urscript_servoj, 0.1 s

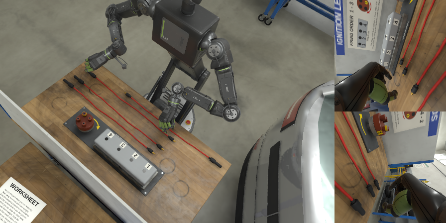R joints 0 51 -33 133 -19 -88 32, 387 -342 123, 19 -65 -74, 98 10 16, 23, tips 15 21 124, 15 73 125, 6 44 74, -10 40 66, -22 39 60. L joints 27 48 -66 134 -10 -102 41, 375 241 111, 17 57 -80, -98 21 -5, 19, tips 15 -23 124, 15 -71 125, 7 -43 75, -10 -40 66, -21 -39 59. Torso joints 470. Base. Camera 962 505 1369, -45 -23 -86, -63 77 12
servoj([0.0018, 0.8977, -0.5806, 2.3266, -0.3275, -1.5387, 0.5665]) # right
rq_move(195) # right
set_thumb([0.015, 0.021, 0.124]) # right
set_index([0.015, 0.073, 0.125]) # right
set_middle([0.006, 0.044, 0.074]) # right
set_ring([-0.010, 0.040, 0.066]) # right
set_little([-0.022, 0.039, 0.060]) # right
servoj([0.4667, 0.8321, -1.1438, 2.3470, -0.1676, -1.7728, 0.7227]) # left
rq_move(204) # left
set_thumb([0.015, -0.023, 0.124]) # left
set_index([0.015, -0.071, 0.125]) # left
set_middle([0.007, -0.043, 0.075]) # left
set_ring([-0.010, -0.040, 0.066]) # left
set_little([-0.021, -0.039, 0.059]) # left
set_torso([0.470])
set_base([0.000, 0.000, 0.0000])

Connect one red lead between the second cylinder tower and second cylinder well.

servoj([-0.0225, 0.9372, -0.6227, 2.3220, -0.2946, -1.5171, 0.5000]) # right
rq_move(194) # right
set_thumb([0.014, 0.020, 0.124]) # right
set_middle([0.006, 0.044, 0.075]) # right
set_ring([-0.010, 0.040, 0.067]) # right
set_little([-0.021, 0.039, 0.060]) # right
servoj([0.4794, 0.7789, -1.2208, 2.2787, -0.2483, -1.8345, 0.6691]) # left
rq_move(203) # left
set_ring([-0.010, -0.040, 0.067]) # left
set_base([0.000, 0.000, 0.0001])
